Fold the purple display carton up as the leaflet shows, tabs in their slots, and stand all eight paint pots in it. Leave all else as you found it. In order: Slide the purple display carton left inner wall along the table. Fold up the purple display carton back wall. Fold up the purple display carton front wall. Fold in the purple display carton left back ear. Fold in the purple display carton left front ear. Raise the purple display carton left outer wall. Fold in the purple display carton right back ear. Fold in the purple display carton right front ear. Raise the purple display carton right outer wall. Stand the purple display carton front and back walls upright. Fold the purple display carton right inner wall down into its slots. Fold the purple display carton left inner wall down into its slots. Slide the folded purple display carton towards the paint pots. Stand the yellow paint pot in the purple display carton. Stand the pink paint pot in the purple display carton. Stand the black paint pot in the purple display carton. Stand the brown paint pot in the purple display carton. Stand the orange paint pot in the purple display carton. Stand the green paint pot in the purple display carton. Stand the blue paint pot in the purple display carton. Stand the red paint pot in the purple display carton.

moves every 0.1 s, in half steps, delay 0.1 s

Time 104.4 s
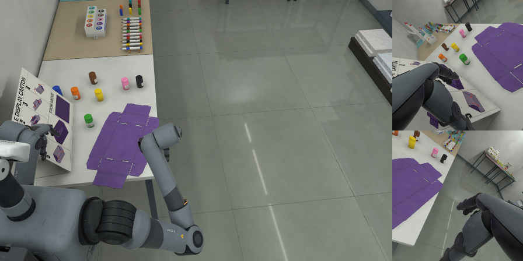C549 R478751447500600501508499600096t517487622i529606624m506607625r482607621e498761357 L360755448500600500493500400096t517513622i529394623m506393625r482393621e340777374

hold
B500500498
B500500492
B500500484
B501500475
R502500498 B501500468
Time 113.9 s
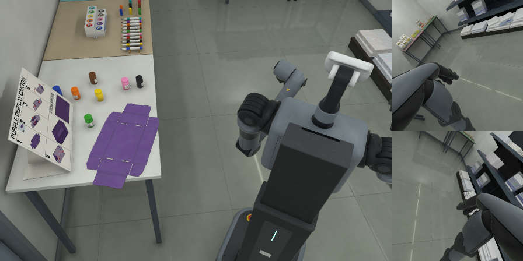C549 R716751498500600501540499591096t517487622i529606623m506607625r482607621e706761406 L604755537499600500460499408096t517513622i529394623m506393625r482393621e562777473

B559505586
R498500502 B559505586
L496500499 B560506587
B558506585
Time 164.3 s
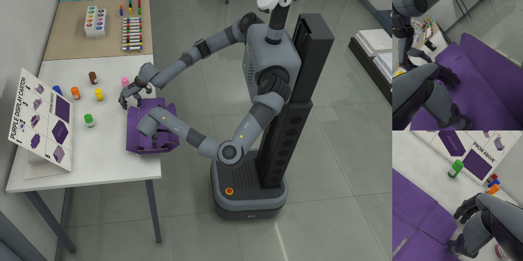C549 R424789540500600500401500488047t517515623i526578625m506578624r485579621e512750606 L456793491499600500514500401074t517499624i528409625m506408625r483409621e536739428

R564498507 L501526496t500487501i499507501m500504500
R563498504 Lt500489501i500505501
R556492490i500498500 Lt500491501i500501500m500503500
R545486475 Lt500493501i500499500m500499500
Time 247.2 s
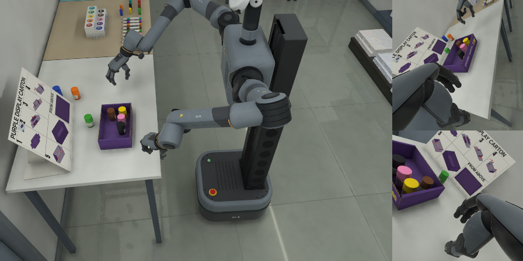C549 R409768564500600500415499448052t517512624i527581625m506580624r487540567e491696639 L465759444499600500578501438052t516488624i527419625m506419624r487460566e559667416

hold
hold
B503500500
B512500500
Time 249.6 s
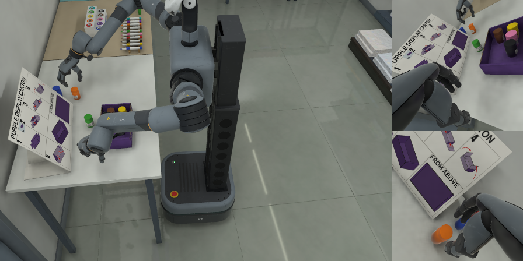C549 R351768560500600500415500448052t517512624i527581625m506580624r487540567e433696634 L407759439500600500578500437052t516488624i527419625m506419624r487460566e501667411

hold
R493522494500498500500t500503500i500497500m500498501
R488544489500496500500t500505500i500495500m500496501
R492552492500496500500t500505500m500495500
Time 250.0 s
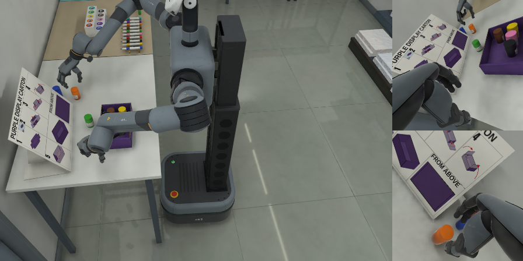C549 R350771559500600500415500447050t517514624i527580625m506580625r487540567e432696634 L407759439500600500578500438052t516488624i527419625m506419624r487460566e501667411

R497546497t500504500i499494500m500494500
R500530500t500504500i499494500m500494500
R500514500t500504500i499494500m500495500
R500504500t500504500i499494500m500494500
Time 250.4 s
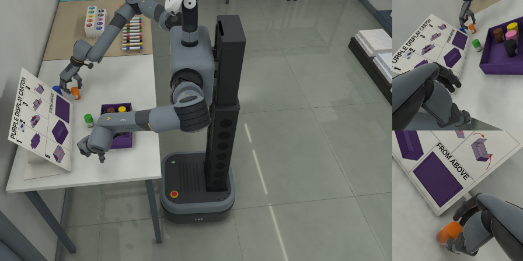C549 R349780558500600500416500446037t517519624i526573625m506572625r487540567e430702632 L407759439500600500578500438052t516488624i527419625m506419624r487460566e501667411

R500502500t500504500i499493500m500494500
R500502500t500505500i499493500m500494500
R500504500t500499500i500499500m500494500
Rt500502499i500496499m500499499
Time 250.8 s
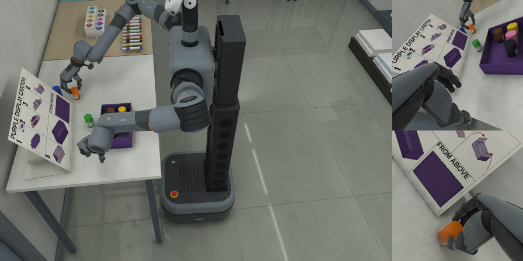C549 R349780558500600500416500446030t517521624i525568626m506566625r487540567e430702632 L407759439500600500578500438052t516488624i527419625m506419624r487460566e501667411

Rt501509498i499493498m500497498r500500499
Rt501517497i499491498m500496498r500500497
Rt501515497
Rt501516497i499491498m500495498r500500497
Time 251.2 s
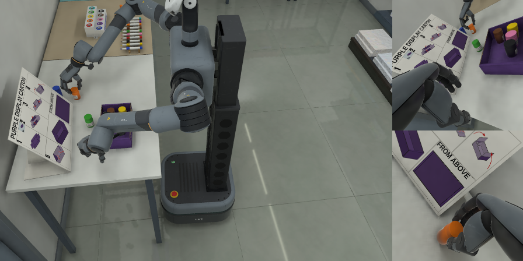C549 R349780558500600500416500446028t516521624i525567625m506565624r487540565e429702632 L407759439500600500578500438052t516488624i527419625m506419624r487460566e501667411

Rt502517496i499490497m500493497r500500497
R500500500m500493498r500500497
R500492500t502518496i499489497r500500497
R502478500r500500497
R508446492
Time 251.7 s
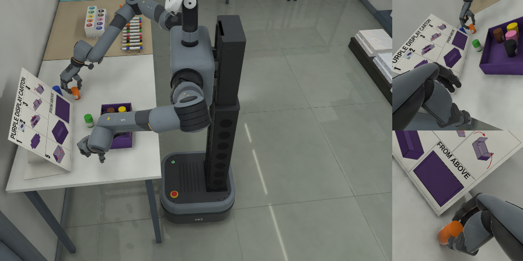C549 R349780558500600500416500446028t516522623i525567625m506565624r487540561e430702632 L407759439500600500578500438052t516488624i527419625m506419624r487460566e501667411

R519420482500498500500m500493497r500501498
R534418467500494500500e509458504
R547430455500488500500e508462502
R558450444500486498500t503518496r500501499e506472501
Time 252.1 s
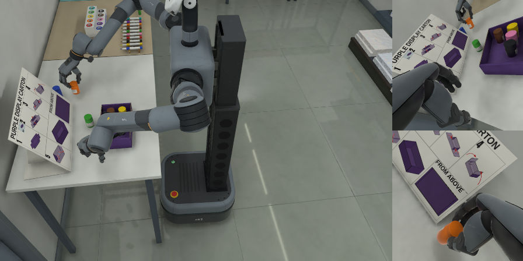C549 R353766554499600500417499444027t516522623i525567625m506565624r487541558e432695633 L407759439500600500578500437052t516488624i527419625m506419624r487460566e501667411

R565468439500486498500
R571480434500486500500
R571486434500486500500r500501499
R571494432500486498500
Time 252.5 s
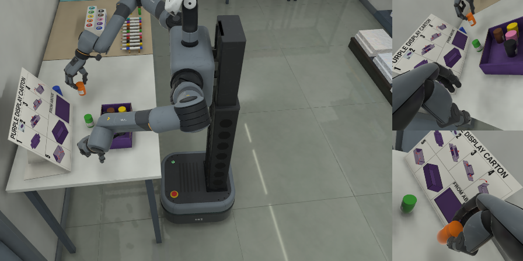C549 R367758542499600500423500436027t517522624i525567625m506565624r487542557e432692633 L407759439500600500578500438052t516488624i527419625m506419624r487460566e501667411

R571498432500486498500
R571500432498488500500
R571500434498488500500e476506472
R571502432500486500500e472506471
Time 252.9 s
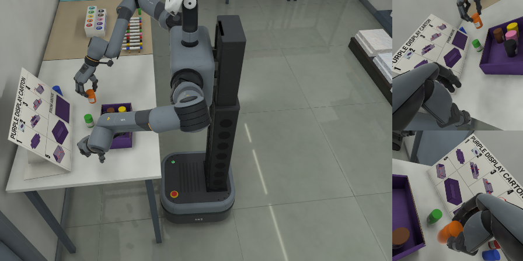C549 R383757527500600500430500429027t517522624i525567625m506565624r486543556e429693630 L407759439500600500578500438052t516488624i527419625m506419624r487460566e501667411

R571506432500486500500e468508460
R571514434500486500500
R563518441500488500500
R541514464
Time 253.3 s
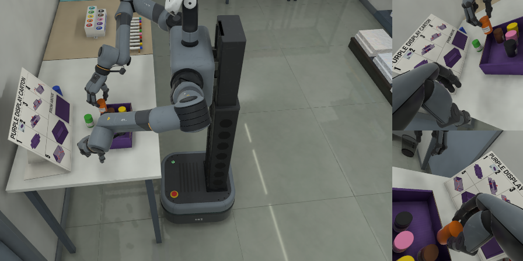C549 R398759513500600500437500422027t517522624i525567625m506565624r486543556e422695622 L407759439500600500578500438052t516488624i527419625m506419624r487460566e501667411

R515506489498498500500
hold
hold
hold
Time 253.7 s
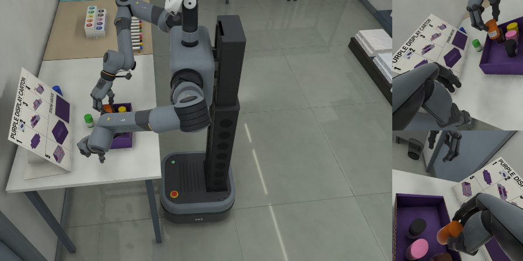C549 R403761508500600500440500420027t517522624i525567625m506564624r486543556e420698618 L407759439500600500578500438052t516488624i527419625m506419624r487460566e501667411

hold
R501516506500502500500
R501536513
R502562511500502500500
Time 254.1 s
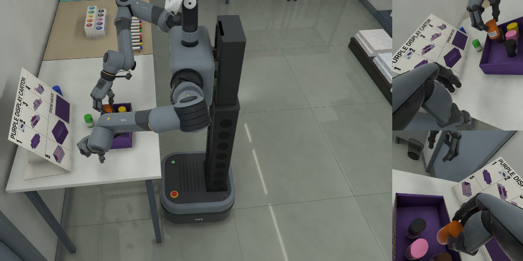C549 R403762509500600500439500421027t517522624i525567625m506564624r486543556e420699619 L407759439500600500578500438052t516488624i527419625m506419624r487460566e501667411

R499576504
R500572500
R500552498e498530491
R502528500
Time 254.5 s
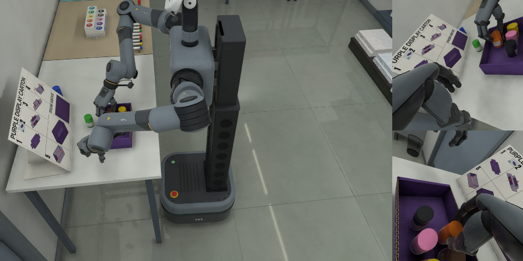C549 R403776510500600500439500421027t517522624i525567625m506564624r486543556e420709619 L407759439500600500578500438052t516488624i527419625m506419624r487460566e501667411

R502508500500500500500
R502502500
hold
Rt501514497i499492498m500496499
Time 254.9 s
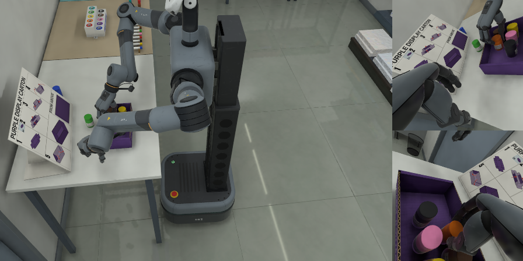C549 R403780510500600500439500421027t517522624i525567625m506564624r486543556e420710618 L407759439500600500578500438052t516488624i527419625m506419624r487460566e501667411

Rt500505499i500497499m500499499
Rt500499500i500501500m500501500
R500500500t500499500i500501500m500501500
R500494500t500498500i500502500m500502500
R500474500t500498500i500502500m500503500
R496454501t500495500i501507500m500508500r500499502
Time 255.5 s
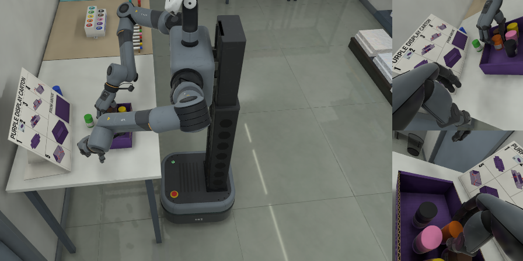C549 R403779510500600500439500421032t517519624i526569625m506567624r486543556e420710618 L407759439500600500578500438052t516488624i527419625m506419624r487460566e501667411

R475442502500502500500t500491500i501512500m500513500r500499505
R450442503500506500500t500493500m500512500r500498506
R425460503500508500500t500497500r500498506
R410484506500508500500r500499505e493476484
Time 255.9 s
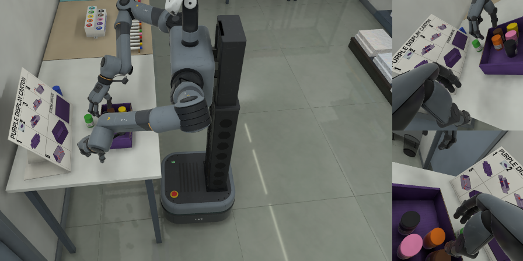C549 R396767510500600499437500423052t517511624i527580625m506579624r487541562e420702619 L407759439500600500578500438052t516488624i527419625m506419624r487460566e501667411

R408506506500508500500t500501500r500500504
R419520506500508500500
R450518503500506500500
hold
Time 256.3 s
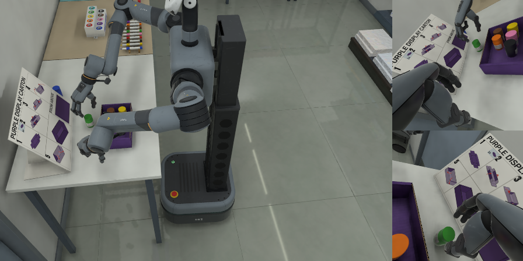C549 R378769511501600500432500427052t517512624i527581625m506581624r487540566e418700615 L407759439500600500578500438052t516488624i527419625m506419624r487460566e501667411

R500500500
hold
R500504500t500503500i500498499m500498500
R500518498t500505500i500495499m500495500
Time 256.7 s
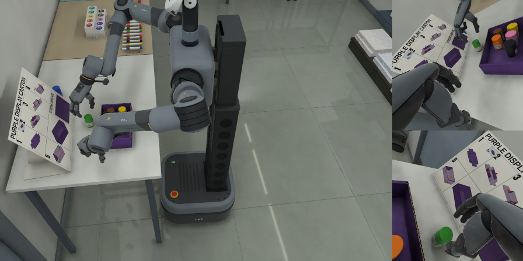C549 R377769511500600500432500427052t517512624i527581625m506581624r487540566e418701615 L407759439500600500578500438052t516488624i527419625m506419624r487460566e501667411

R503534497t500505500i500495500
R502546498t500504500i500495500m500495500
R502546498t500504500i500496500m500496500
R500530500t500504500i500495500m500496500
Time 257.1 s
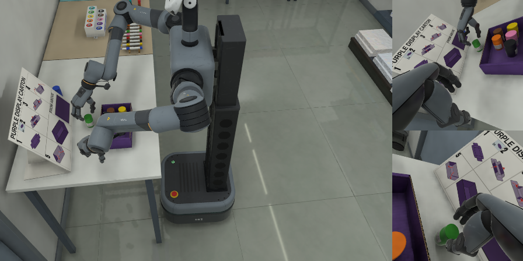C549 R377777511500600500432500427041t517518624i526575625m506575624r487540566e417705614 L407759439500600500578500438052t516488624i527419625m506419624r487460566e501667411

R500514500t500504500i500496500m500496500
Rt500504500i500496500m500496500
R500504500t500504500i500496500m500496500
Rt500504500i500496500m500496500
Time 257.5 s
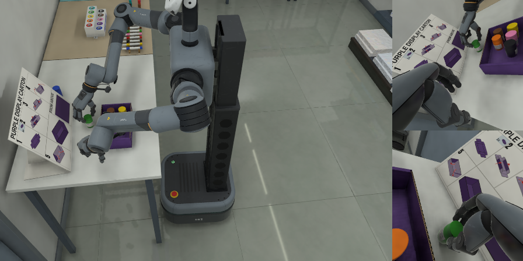C549 R377780511500600500432500427032t517522624i526570624m506570624r487540566e417708613 L407759439500600500578500437052t516488624i527419625m506419624r487460566e501667411

R500504500t500499500i500501500m500496500
Rt500503499i500499500m500499500
Rt501510498i500496499m500497499r500500498
Rt501514497i499494499m500496498r500500497
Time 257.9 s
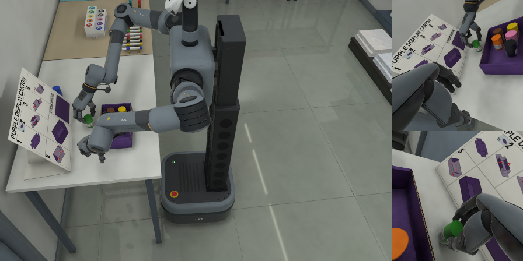C549 R377780511500600500432500427031t517522624i526570625m506568625r487540566e417709613 L407759439500600500578500438052t516488624i527419625m506419624r487460566e501667411

hold
R500498500i499494499r500500497
R500490500m500495499r500500497
R500476500
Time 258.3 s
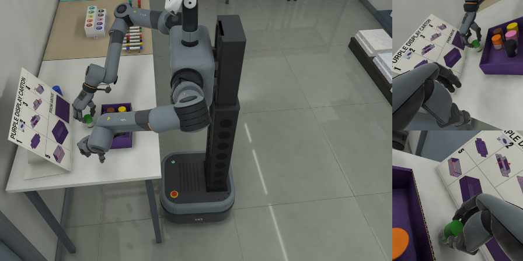C549 R377780511500600500432500427028t517524623i526569625m506568624r487541563e417709613 L407759439500600500578500438052t516488624i527419625m506419624r487460566e501667411

R507446495r500500497e498462502
R519418490500502500500e500446502 Le502502500
R536412479500508500500t502514497i499492498m500494498r500501497
R554426469500514500500t502516497i499491498m500493498
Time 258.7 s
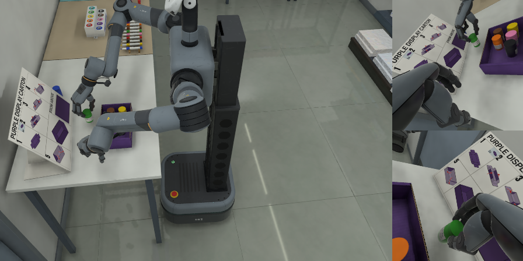C549 R380767509500600499431500428028t517524623i526569625m506568624r487541559e417702614 L407759439500600500578500438052t516488624i527419625m506419624r487460566e501667411

R571448461502516500500t502517496m500492497r500501498
R580468455502516500500r500501499
R587484452500516500500r500501499e480496446
R587494452500518500500r500501499
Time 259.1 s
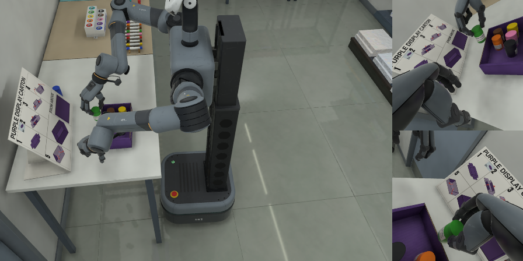C549 R396758501500600500423500437028t517524623i526569625m506568624r487542557e415698609 L407759439500600500578500438052t516488624i527419625m506419624r487460566e501667411

R587500452500516500500
R587508452500516498500
R573530459500516500500e483520424
R552556471500516500500e491532432
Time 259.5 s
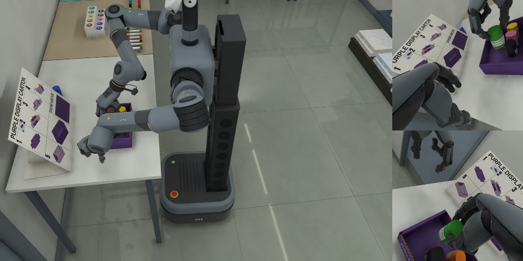C549 R414759491500600499415500447028t517524623i526569625m506568624r486543556e411700594 L407759439500600500578500438052t516488624i527419625m506419624r487460566e500667410

R526572485500512500500e497542458
R511578496500508500500e500540473
R502570502500504500500
R500558502
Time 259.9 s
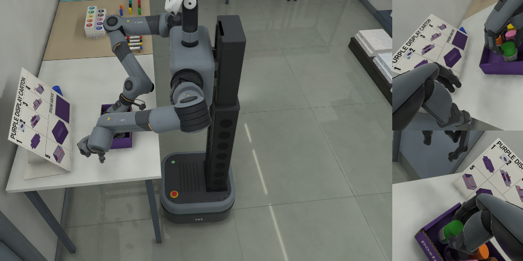C549 R419776488500600500411500454028t517524623i526569625m506568624r486543556e410709583 L407759439500600500578500438052t516488624i527419625m506419624r487460566e501668411

R500532500
hold
hold
hold
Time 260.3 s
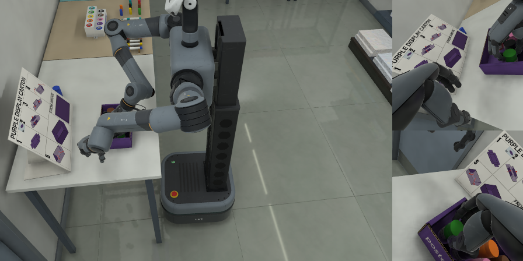C549 R419780488500600500411500455028t517524623i526569625m506568624r486543556e410712583 L407759439500600500578500437052t516488624i527419625m506419624r487460566e501668411

Rt501512497i499493498m500495498
R500500500t500504499i500498499m500498499
R500498500t500499500i500501500m500501500
R500494500t500499500i500502500m500501500
R500474500t500499500i500502500m500502500
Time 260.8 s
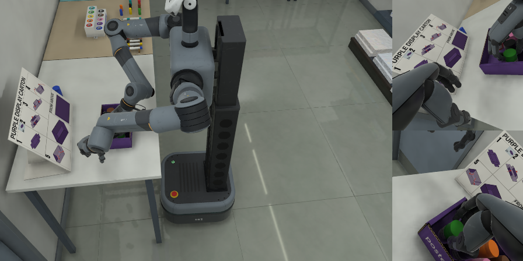C549 R419780488500600500411500454030t516523623i526570624m506569624r486543556e410712583 L407759439500600500578500438052t516488624i527419625m506419624r487460566e501668411

R500452502t500498500i500502500m500502500
R496426509500498500500t500495500i500505500m500506500r500499502e498458516
R491414521500496500500t500491500i501509500m500510500r500499505e500446535
R476436550500492500500m500509500r500497506
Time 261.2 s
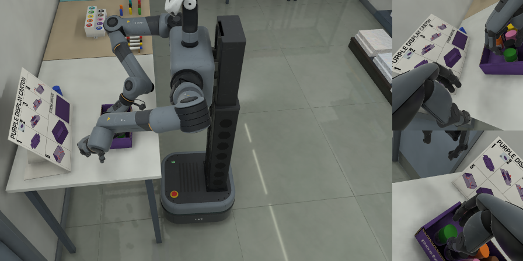C549 R419770489500600500411500454035t516520623i526573625m506572624r486543557e410707585 L407759439500600500578500438052t516488624i527419625m506419624r487460566e501667411

R463470582500488498500r500498506
R455490596500488498500r500499505
R455496596500488500500r500500504e545478617
R467500572500490500500
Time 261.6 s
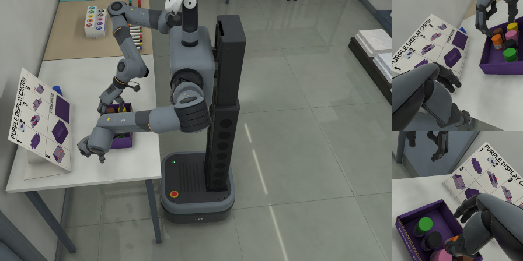C549 R412761504500600500415500447051t516513623i527580625m506581624r487540564e414700606 L407759439500600500578501438052t516488624i527419625m506419624r487460566e501667411

R476502550502494500500
R481502537502496500500
R482500535500494500500e529510544
R480500541e537564552 Le502504502
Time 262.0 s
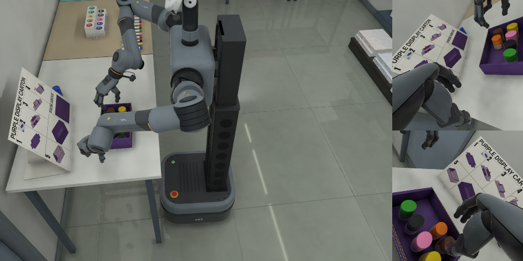C549 R406761516500600500418500443051t516513623i527581625m506581624r487540566e421697621 L407759439500600500578501437052t516488624i527419625m506419624r487460566e501667411

R466500560500494500500e556578568
R450500583500490498500e568532571
R437500588500488500500e565480564
R430500580500488500500
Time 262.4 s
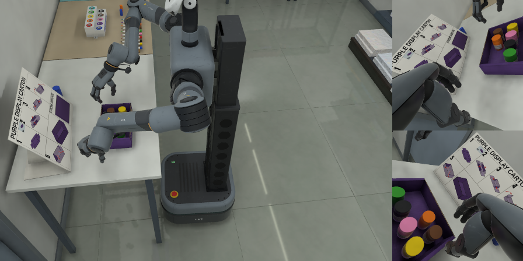C549 R398761529500600500422500438051t516513623i527581625m506581624r487540566e432707634 L407759439500600500578500438052t516488624i527419625m506419624r487460566e501668411

R422500570500488500500
R415500565500488500500
R408500559500486500500
R404500550500486500500
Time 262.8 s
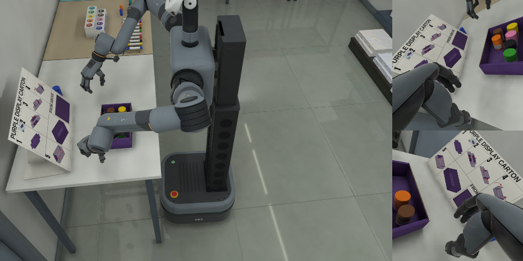C549 R382761544500600500428500431051t516513623i527581625m506581624r487540566e441701641 L407759439500600500578500438052t516488624i527419625m506419624r487460566e501667411

R401500539500488500500
R399500530500488502500
R398502524500488502500e454506461
R395502521502488502500
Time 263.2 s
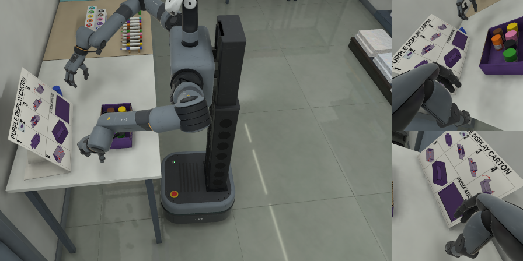C549 R360761553501600499435500424051t516513623i527581625m506581624r487540566e436701637 L407759439500600500578500438052t516488624i527419625m506419624r487460566e501667411

R397506521502488500500
R397514521500488500500
R403530521500488502500
R416546518502490502500
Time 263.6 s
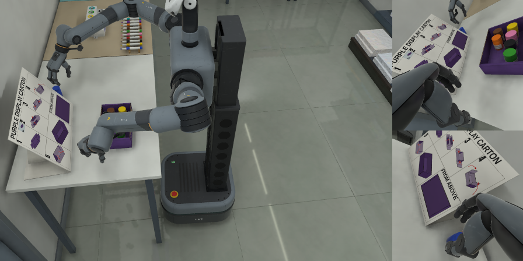C549 R338763557501600499442500418051t516513623i527581625m506581624r487540566e424705626 L407759439500600500578500438052t516488624i527419625m506419624r487460566e501667411

R448536511
R483514504
hold
hold
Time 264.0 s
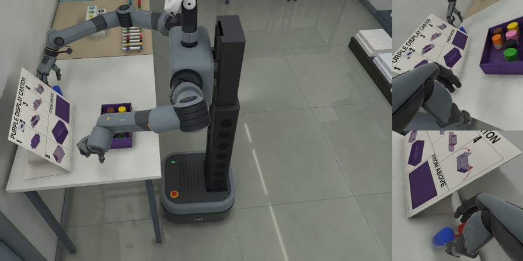C549 R326770559501600500446500416051t516513623i527581625m506581624r487540566e418711615 L407759439500600500578500438052t516488624i527419625m506419624r487460566e501667411

hold
hold
hold
R500500502
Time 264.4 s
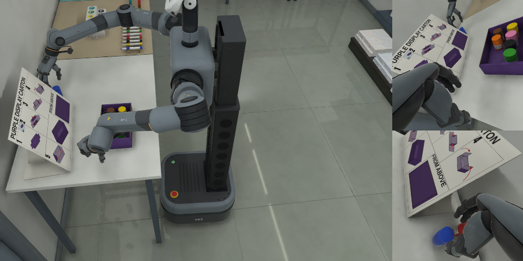C549 R326769560500600500446500416051t516513623i527581625m506581624r487540566e418711615 L407759439500600500578500438052t516488624i527419625m506419624r487460566e501668411

R500500502
hold
hold
R497518497t500505500i500495500m500495500
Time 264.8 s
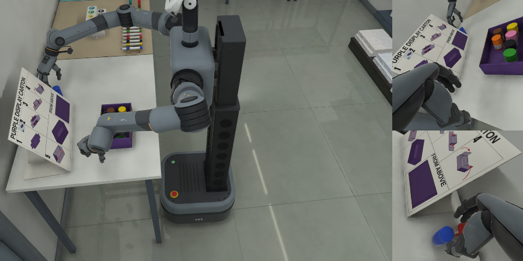C549 R326770560500600500446500416051t516513623i527581625m506581624r487540566e418711615 L407759439500600500578500437052t516488624i527419625m506419624r487460566e501668411

R495536495
R497548497t500505500i500495500e493514484
R498546500t500504500i500495500m500495500e495514487
R500530500t500504500i500495500
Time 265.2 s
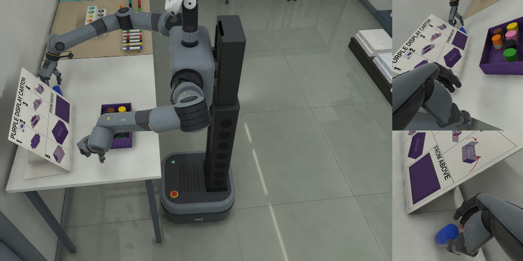C549 R325777559500600500446500416041t516518623i526576625m506576624r487540566e417713613 L407759439500600500578500438052t516488624i527419625m506419624r487460566e501667411

R502514500i500495500m500496500
R500502500t500504500i500495500m500496500
R500502500t500504500i500495500m500496500
R500504500t500499500i500495500m500496500
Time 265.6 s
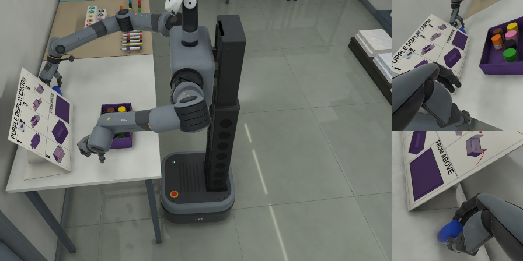C549 R325780559500600500446500416032t516521624i526570625m506570624r487540566e417715612 L407759439500600500578500438052t516488624i527419625m506419624r487460566e501667411

R500506500i500501500m500496500
Ri500501500m500496500
Rm500496500
Rt501501500i500499500m500501500
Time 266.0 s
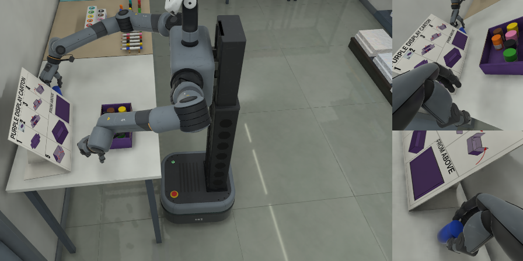C549 R325781559500600500446500416032t516519624i526570625m506566624r487540566e417715612 L407759439500600500578500438052t516488624i527419625m506419624r487460566e501667411

Rt501507499i500496499m500499499
Rt501510499i500495499m500498499r500500497
Rm500497499
Rt500509499i500495499m500496499r500500497
R502498500t500510498i500494499m500495499r500500497
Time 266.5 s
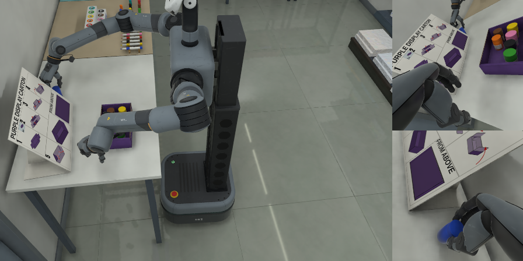C549 R325781559500600500446500416029t517522624i525569625m506566624r487540564e417715612 L407759439500600500578500438052t516488624i527419625m506419624r487460566e501667411

Rt501511498r500500497
Rt501513497i499492498m500493498r500500497
R500498500r500500497
hold
